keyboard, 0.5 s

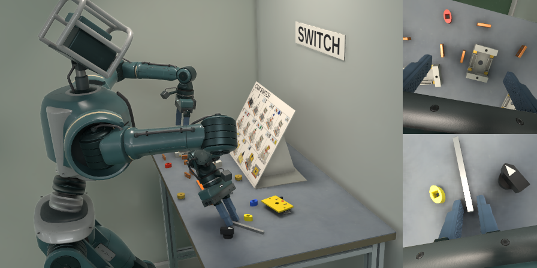R 39 770 1318, 40 87 -30, -61 0 -79, 22. L -122 654 1847, -17 98 -4, -25 -1 97, 110. Base. Camera 1586, -2 35 94, 100 7 0

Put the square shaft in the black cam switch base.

R> d5 s4 x21
